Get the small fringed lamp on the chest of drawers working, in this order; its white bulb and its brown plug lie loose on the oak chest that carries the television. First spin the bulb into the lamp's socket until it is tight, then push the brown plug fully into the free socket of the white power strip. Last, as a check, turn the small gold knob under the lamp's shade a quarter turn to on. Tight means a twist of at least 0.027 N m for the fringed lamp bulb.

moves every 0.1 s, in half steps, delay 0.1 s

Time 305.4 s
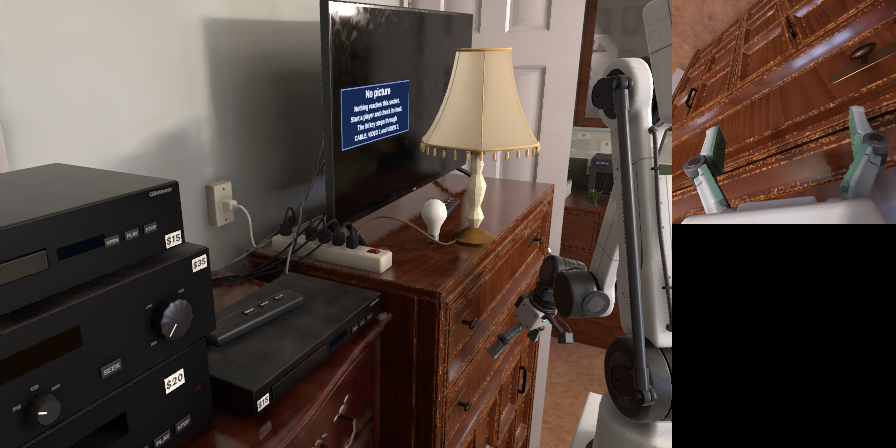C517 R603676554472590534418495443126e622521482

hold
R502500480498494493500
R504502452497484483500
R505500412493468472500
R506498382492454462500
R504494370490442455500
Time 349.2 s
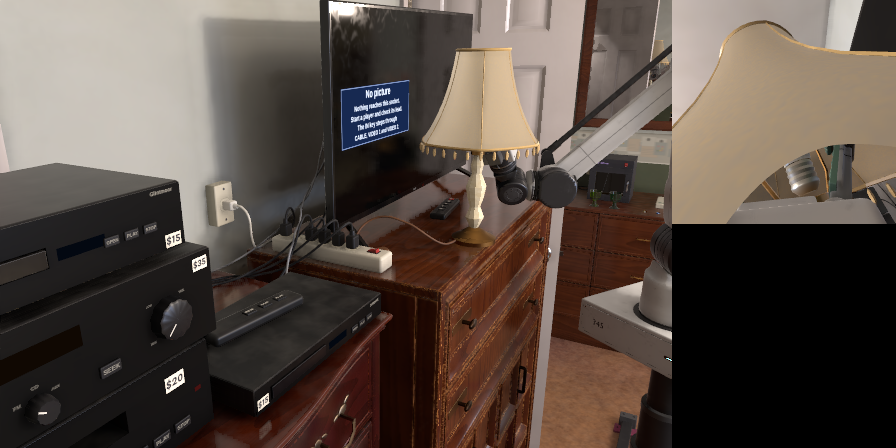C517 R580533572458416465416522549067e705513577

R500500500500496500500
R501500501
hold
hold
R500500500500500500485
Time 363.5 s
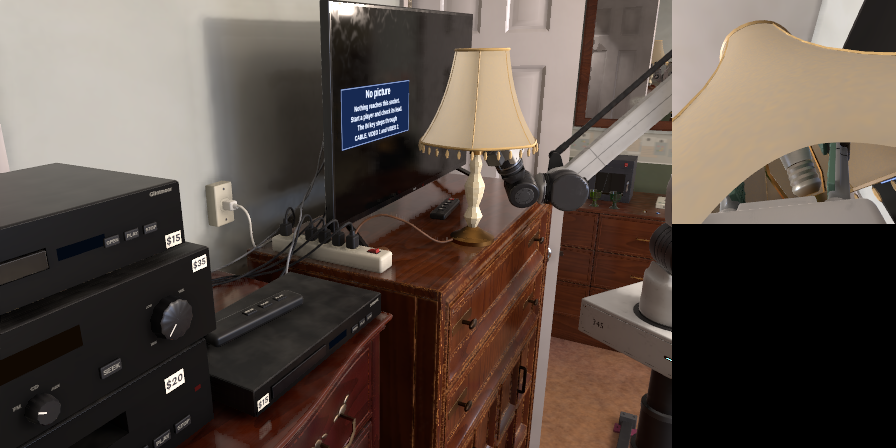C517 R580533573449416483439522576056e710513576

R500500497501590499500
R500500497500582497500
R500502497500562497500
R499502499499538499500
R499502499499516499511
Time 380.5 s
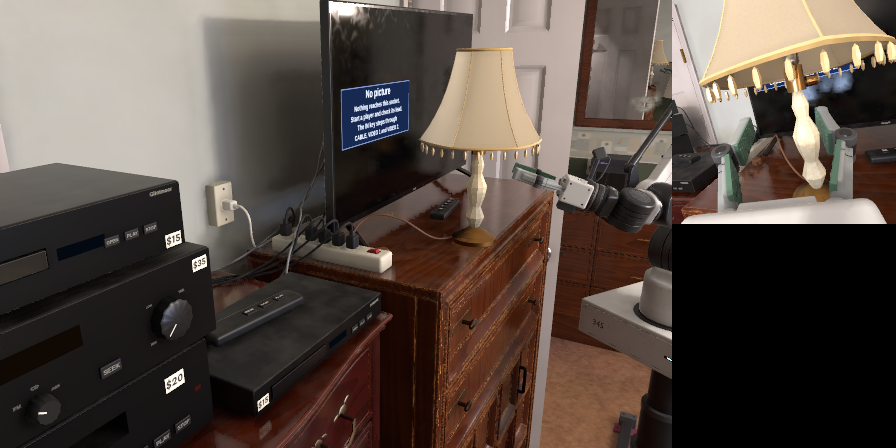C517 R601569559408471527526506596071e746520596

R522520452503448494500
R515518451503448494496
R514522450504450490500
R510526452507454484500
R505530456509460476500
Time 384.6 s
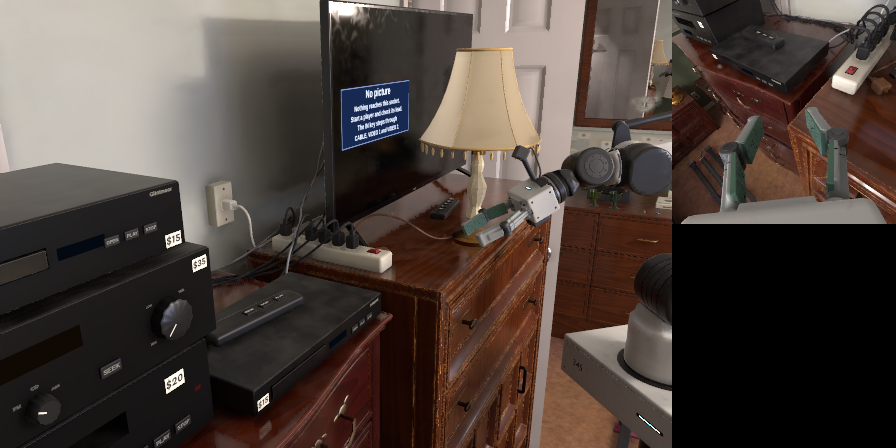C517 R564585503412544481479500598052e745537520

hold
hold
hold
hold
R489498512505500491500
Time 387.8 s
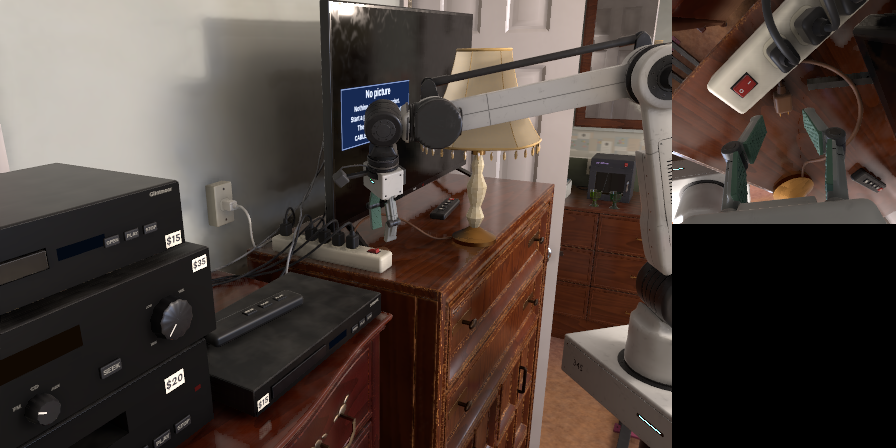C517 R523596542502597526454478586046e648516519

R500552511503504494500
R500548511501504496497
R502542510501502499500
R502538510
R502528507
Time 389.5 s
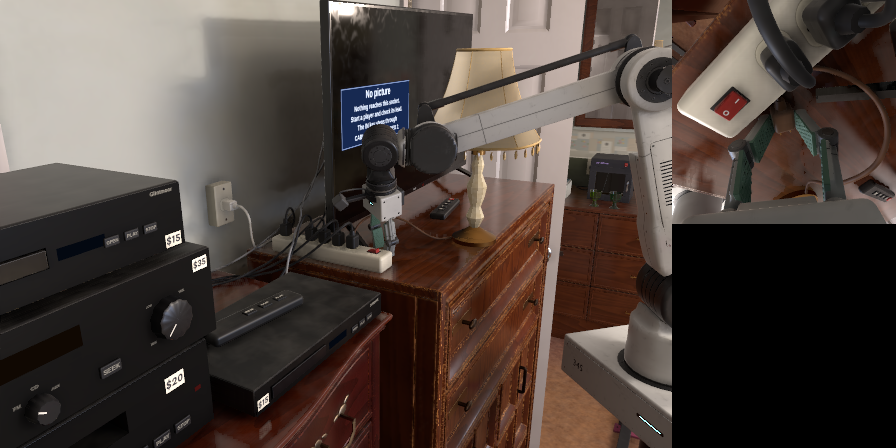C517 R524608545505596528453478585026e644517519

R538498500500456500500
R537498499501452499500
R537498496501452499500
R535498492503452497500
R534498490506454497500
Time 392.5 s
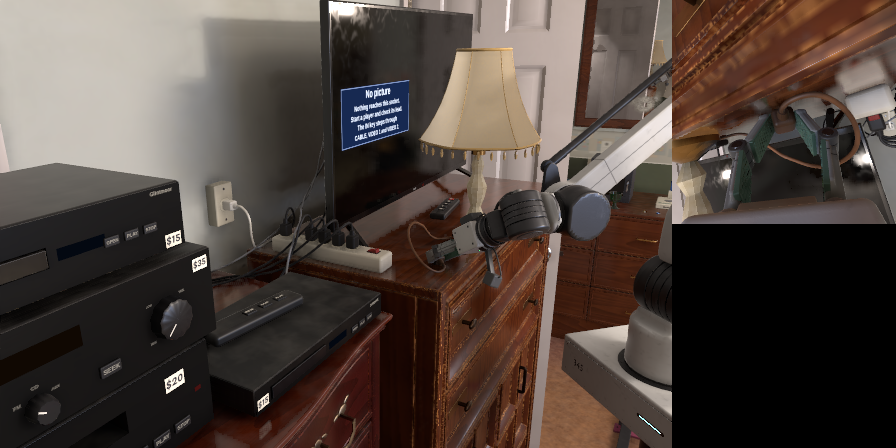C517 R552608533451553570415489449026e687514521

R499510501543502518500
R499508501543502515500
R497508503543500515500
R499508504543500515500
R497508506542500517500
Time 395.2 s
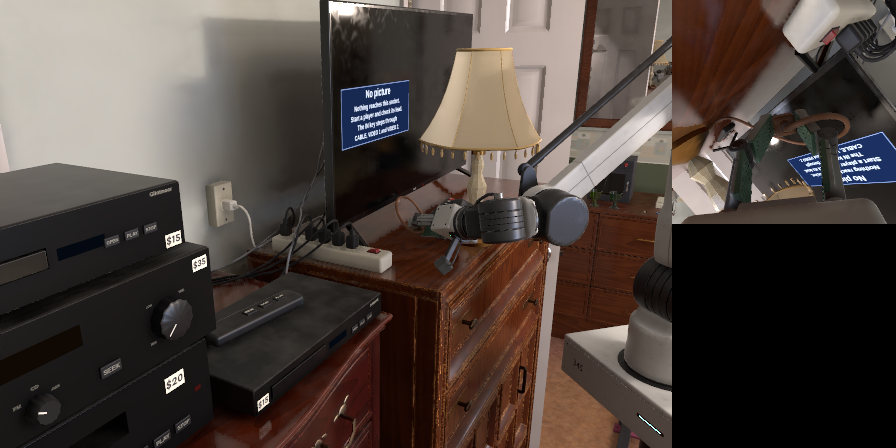C517 R542592536455532583418447477025e674513517

R472480507466522525500
R471482508466522525500
R472482509467524524500
R469484510467526524500
R471484511467528524500
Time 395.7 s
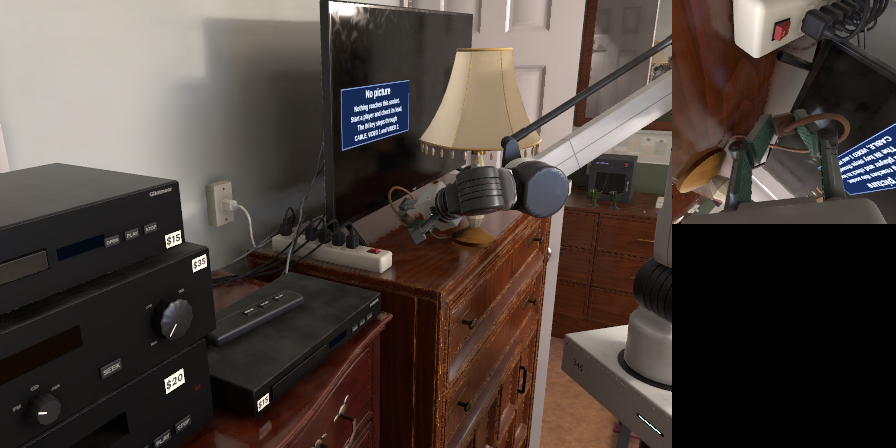C517 R536588538461546580428430505025e673513517

R469486510465530522500
R472486509467530521500
R472488509468530520500
R469488510468530520500
R469488510468530520500
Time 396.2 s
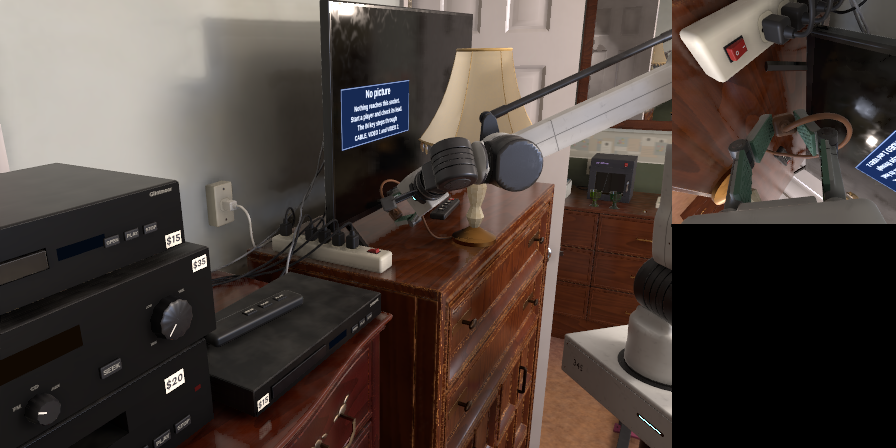C517 R529585540470560574446425539025e667513516

R471486511467530521500
R471486511468532522500
R471486511468532522500
R471486508468532520500
R471486508470532518500
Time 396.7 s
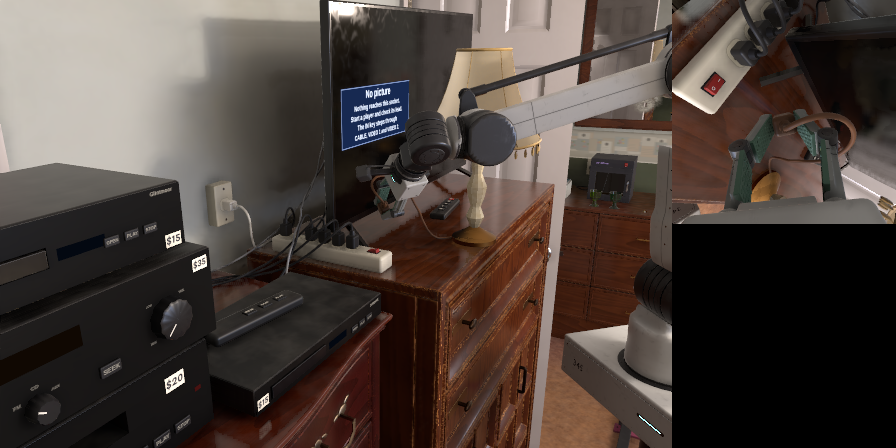C517 R523582542475572565470430565025e662514516

R469486507470532518500
R470488505470534518500
R469488504471536517500
R469490501472538515500
R467490500474538514500
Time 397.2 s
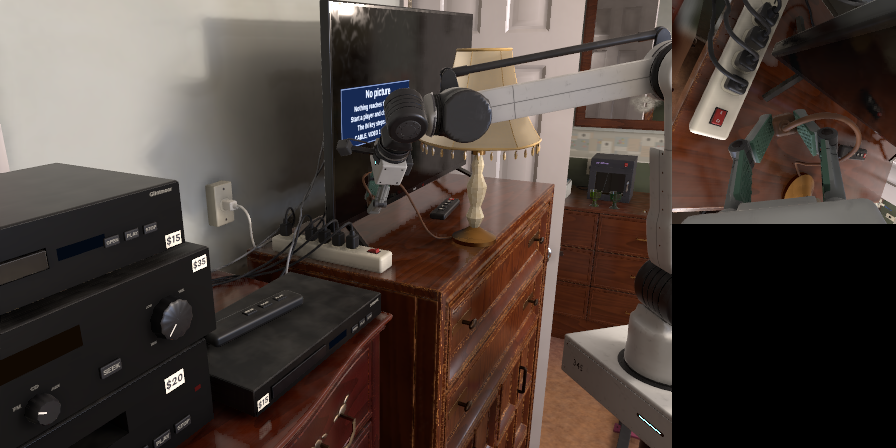C517 R517580544480581555493443582025e657514516

R467492497476540514500
R467490497478540512500
R467492494476542511500
R466494493476542511500
R463496493478544509500
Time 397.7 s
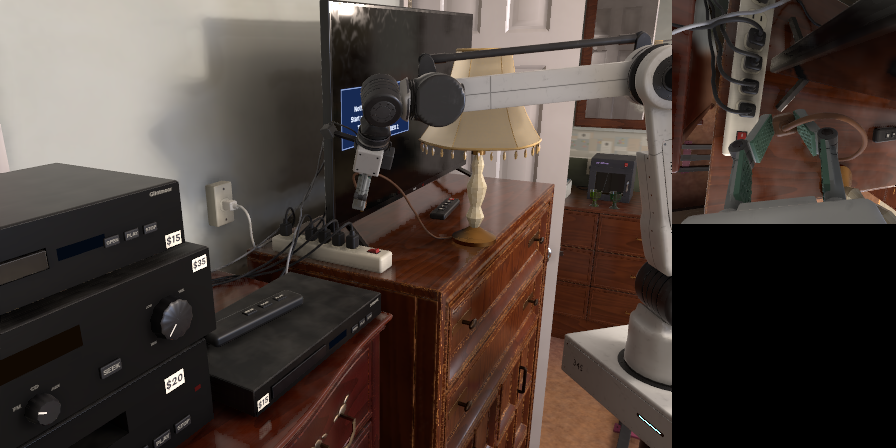C517 R510578543486588545523459588025e647516517

R459496492479542511500
R450496492482540511500
R449496493483534509500
R462498494489522506500
hold
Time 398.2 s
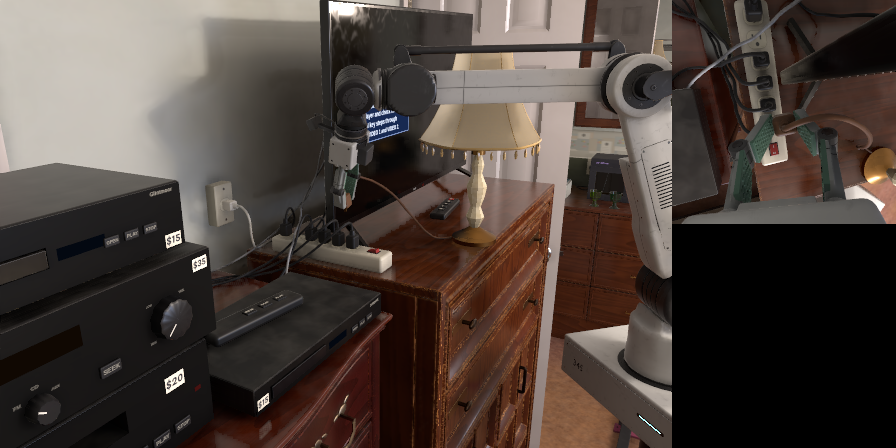C517 R502577542491593535551474582025e635520518

hold
hold
hold
R482500499501504501500
R465498500500506503500
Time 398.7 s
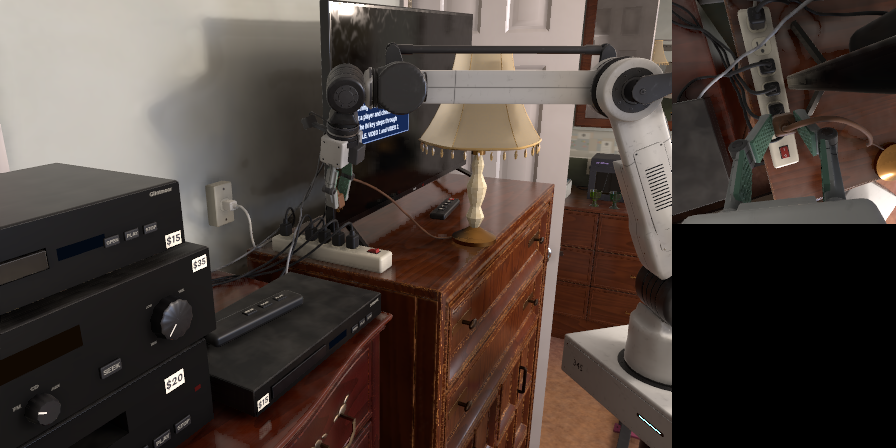C517 R499577541492594533555477580025e632521518

R448498500502506504500
R445500503502504504500
R446500508503500506500
R448500512
R447502516503498503500
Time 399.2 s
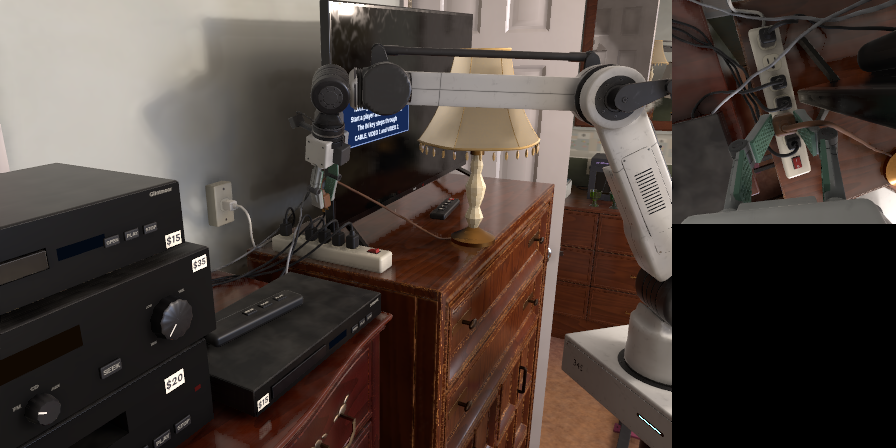C517 R490577542490594534558478578025e624525518

R453500519503498503500
R469500515
R483500509
hold
hold
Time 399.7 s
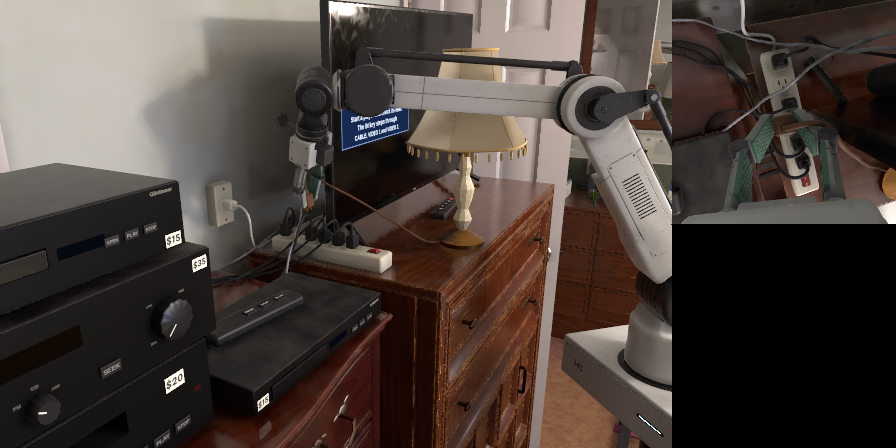C517 R482578545488593535558478578025e617529519

hold
R495504509499498499500
R492510517497498497500
R490516523496498496500
R488518524494498495500
R488516524496498493500
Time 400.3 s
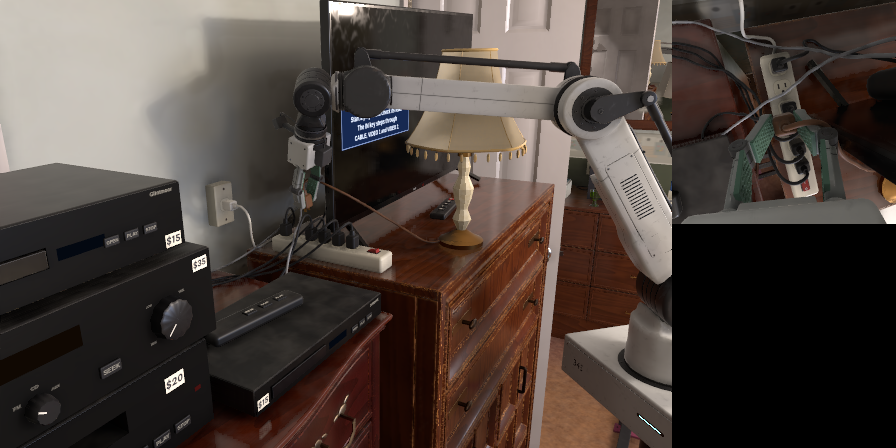C517 R481579547488593534558479579025e616530520

R490518526496498493500
R490520526
R492520526496498496500
R494522521
R496524519497498497500
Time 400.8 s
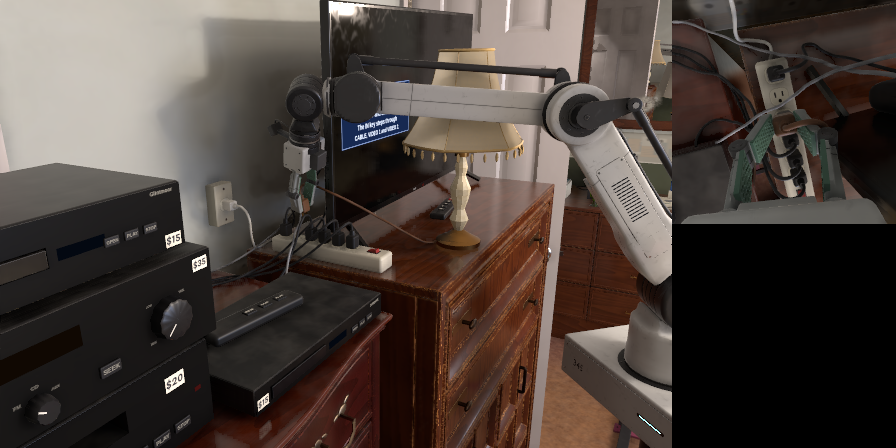C517 R479583552492595531557479580025e612533522

R496528516
R499528513497500497500
hold
R500512506499500499500
hold
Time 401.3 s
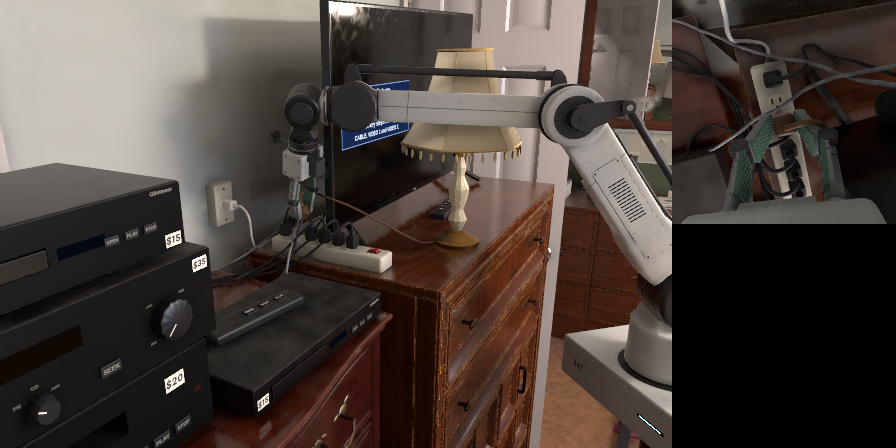C517 R479588554493595529556480580025e611534524

hold
hold
R500510503
R497518503
R496524504
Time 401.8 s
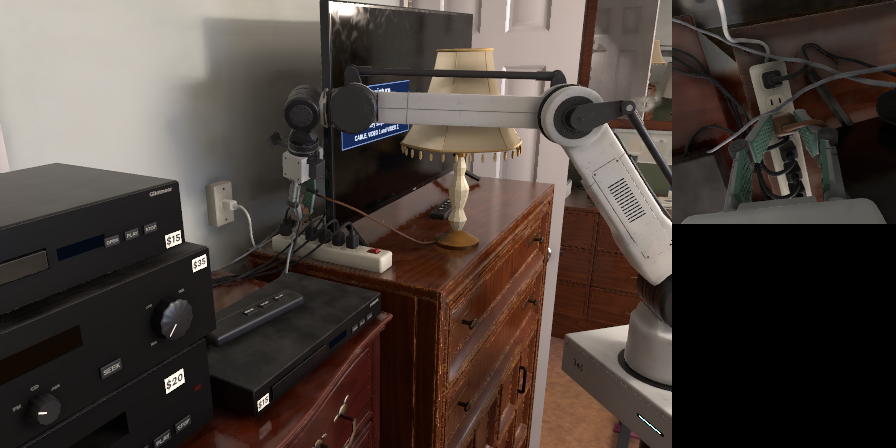C517 R479589555493595529556480580025e611534524

R493524504
R490522507500498503500
R486520509502498507500
R486520509503498511500
R488522508506498517500
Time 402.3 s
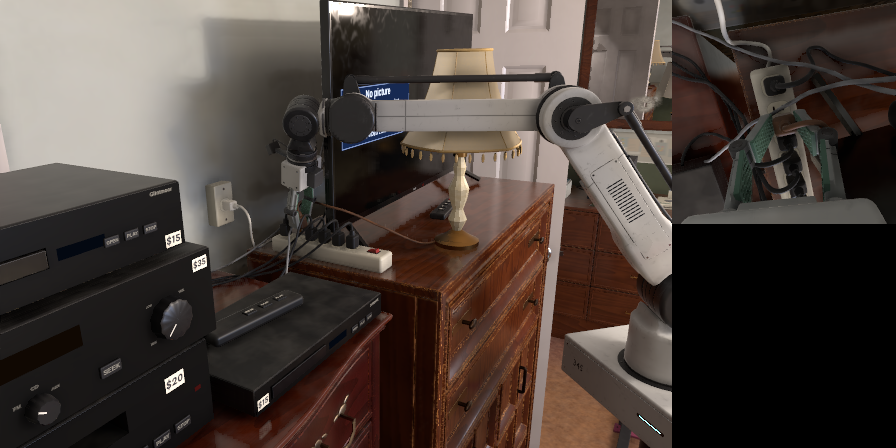C517 R477593556491595530556480580025e610534524

R492522506506498520500
R493520504508498524500
R497520503508498524500
R499520501506498522500
R500518500505498515500
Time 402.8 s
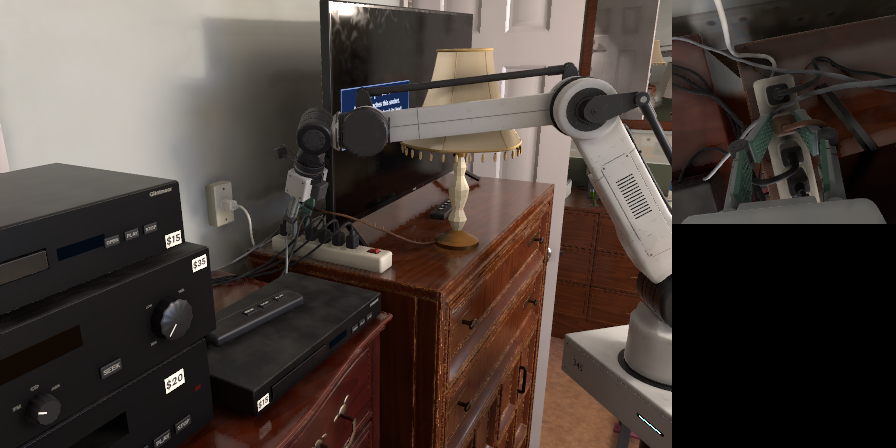C517 R476598557477591535558484580025e616530523

R500516500
R500514500
R499518501
R499520501
R497524503
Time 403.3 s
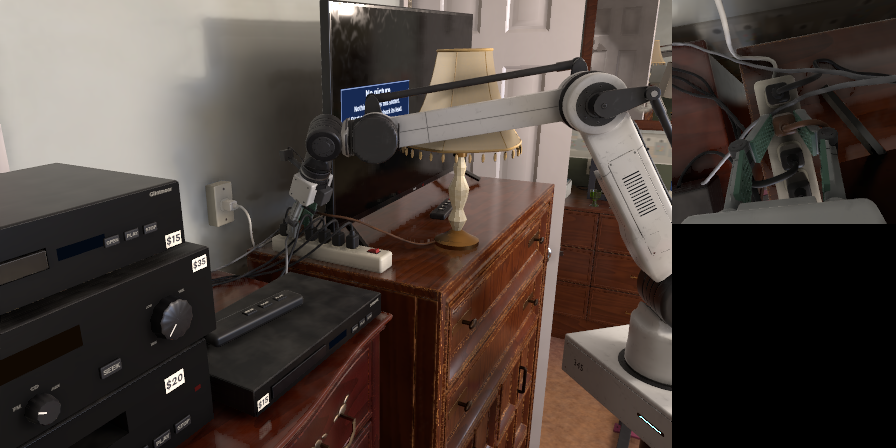C517 R476599557471589536559487580025e620528523

R497526503
R497530503
R496534502
R496536502
hold
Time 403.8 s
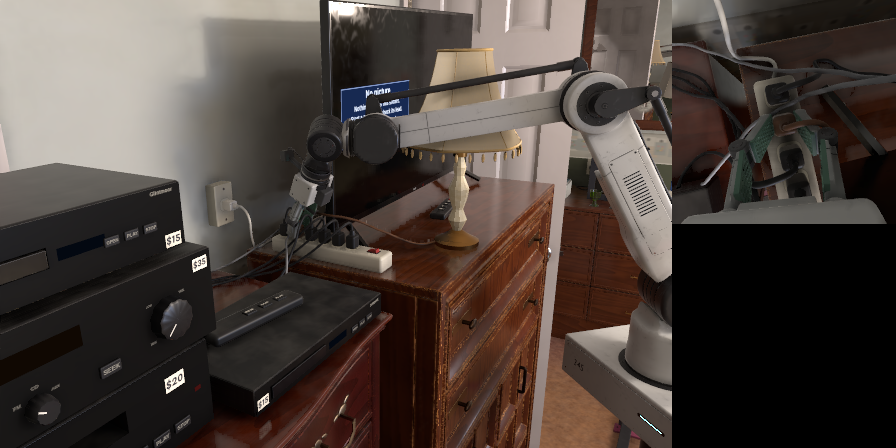C517 R476599557471589536559487580025e620528523

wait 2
R499530501
R499524501
R500516500
R500506500
R500500497
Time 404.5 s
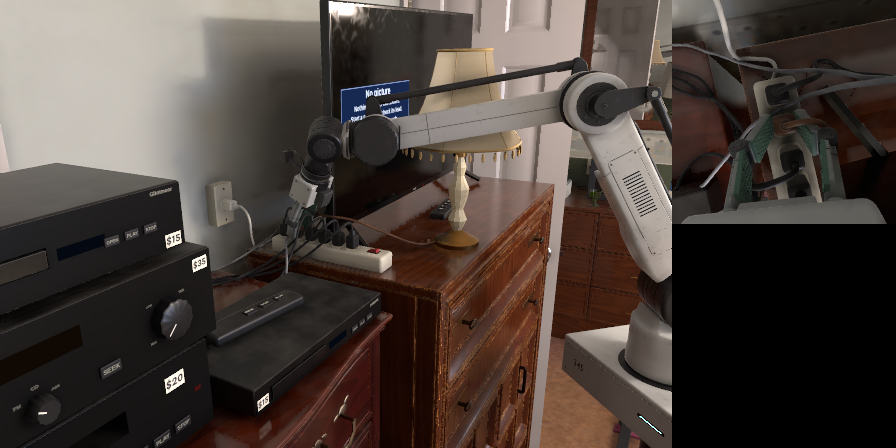C517 R476600557471589536559487580025e620528523

R500498497
hold
hold
hold
hold
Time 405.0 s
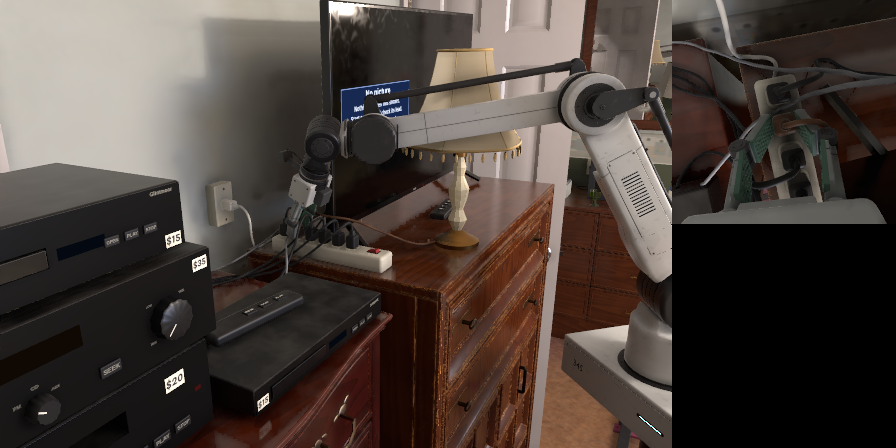C517 R476599557472589536558486580025e619528522

hold
R500500500499500499510
R500500500499500499507
hold
hold
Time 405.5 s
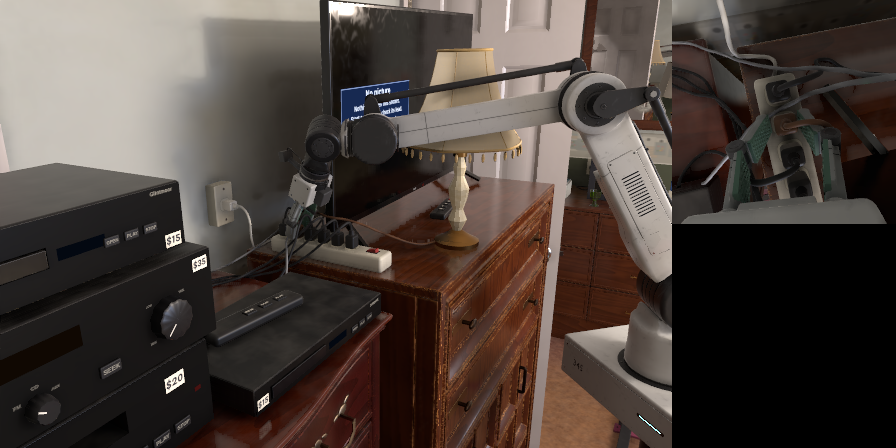C517 R476599556472589536558486580035e619528522

R503496500499500499500
R507488496497502494500
R511482491494506492500
R511478488492508488500
R512476487492508488500
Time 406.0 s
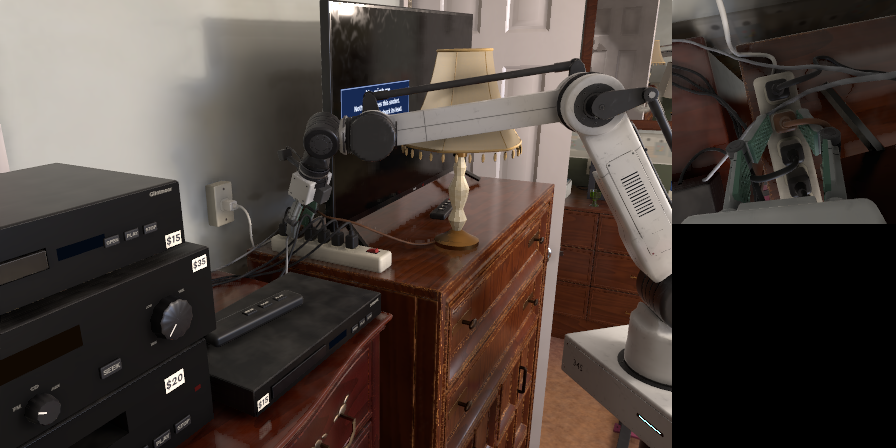C517 R476597556476591534559486579032e618528522

R509476487492506488500
R508476486492504488500
R505476486492504488500
R502476486495504487500
R502474486495502487500
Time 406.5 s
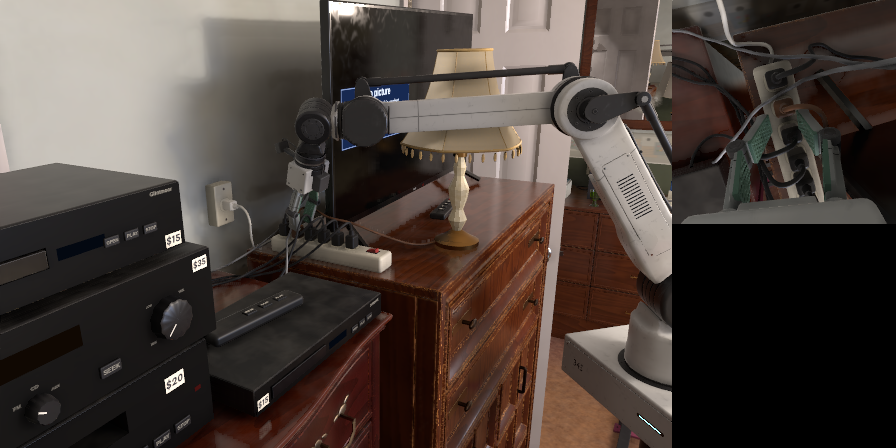C517 R478593553484594530561485578032e615530523

R502474486495502487500
R501474487494500489500
R500480492495500490500
R500486494
hold
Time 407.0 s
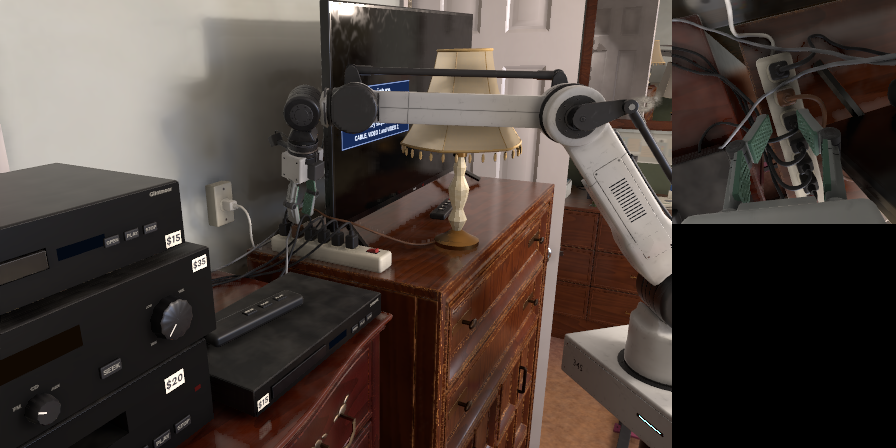C517 R478588550493596527561483578032e611533523

hold
hold
R500484489499498501500
R498468476496494504500
R503454456495488509500
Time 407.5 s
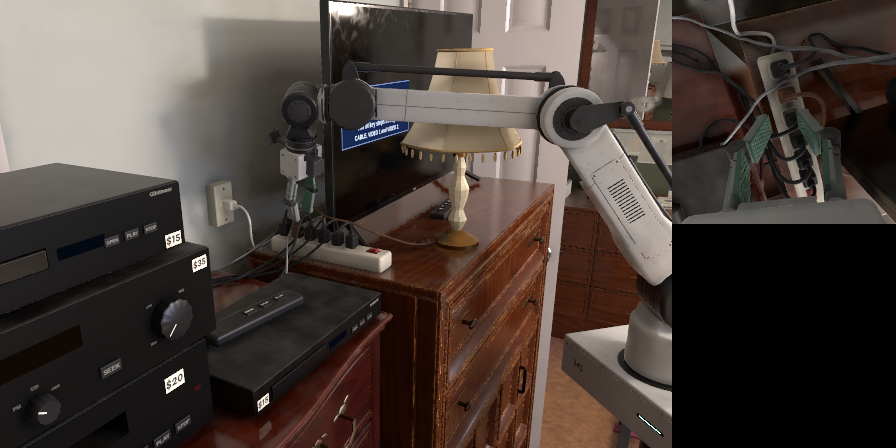C517 R478586550494596526560483578032e610534523

R511454442493484510500
R526462425492478514500
R542470411491472519500
R556478399490466523500
R566484394488462524500
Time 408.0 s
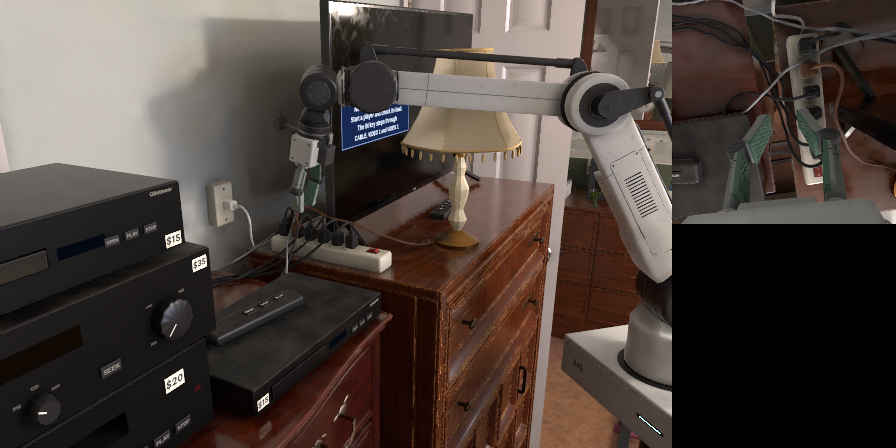C517 R482578535481596520549492587032e619528519

R570492396488462527500
R574500400490462529506
R580504402493462529500
R582506406493462529510
R582510409493464529500
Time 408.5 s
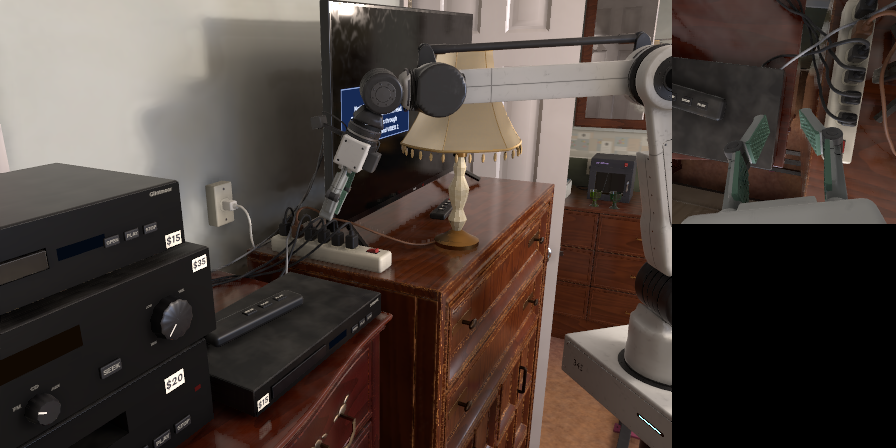C517 R497577514459591506524505597040e648516516

R584512409494464530505
R587514409495466531500
R589516410497466533505
R592518413497466533500
R595520416498466534506
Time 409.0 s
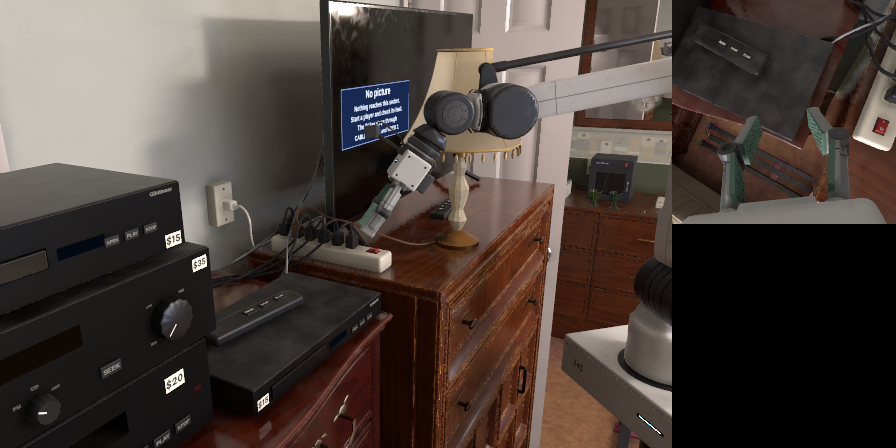C517 R515579495440580490498510599055e675513517

R597524416498466534500
R599526417500468535505
R600526419500470535500
R600526421500470535500
R595524427501472534500
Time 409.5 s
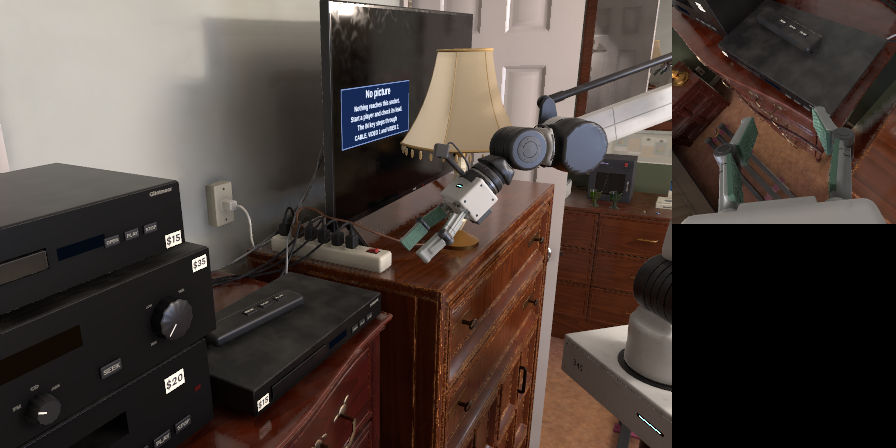C517 R535584478426562475473506596066e699516523

R583522438500476530500
R555516458501482520500
R529508478499490510500
hold
hold
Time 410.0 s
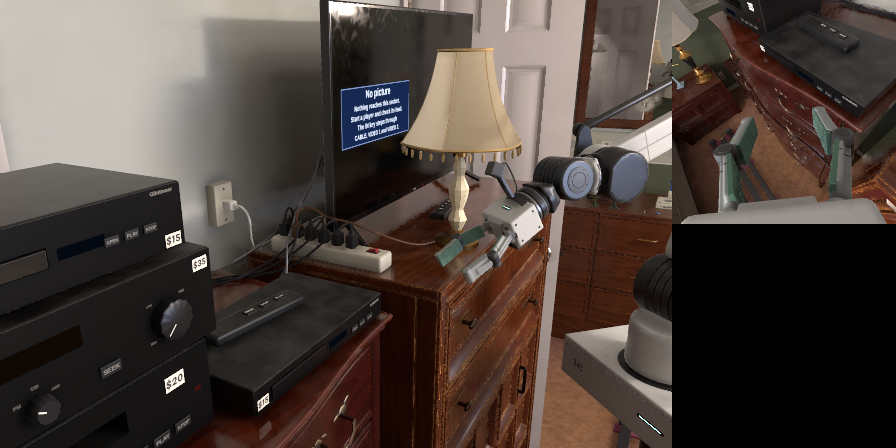C517 R548588468421550465460500592066e711520530

hold
hold
B499498500
B495495500
R499500501 B489489500
B482483500
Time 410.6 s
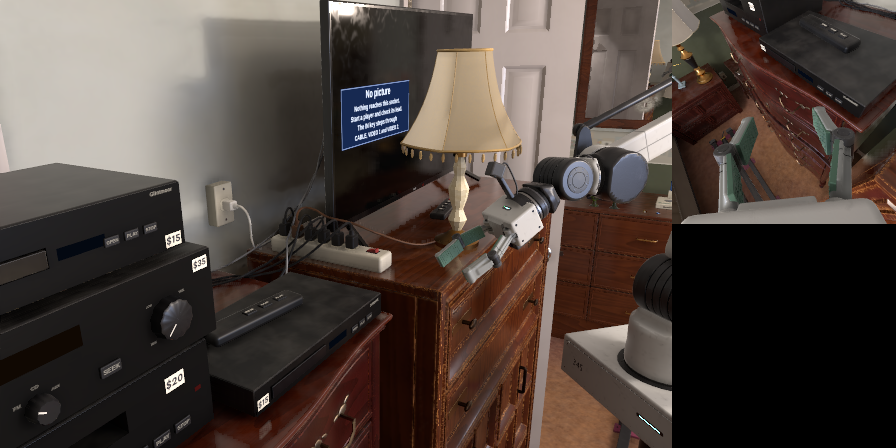C517 R548588468421550465460500591066e712520531

B476477500
B471471500
B466466500
B461462500
B458458500
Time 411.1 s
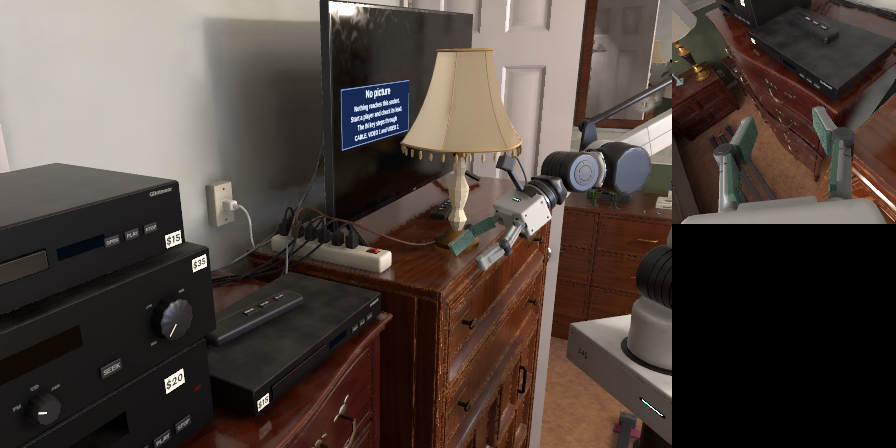C517 R557588483421550465460500591066e721520546

B454455500
B451452500
B449450500
B447449499
B447448499
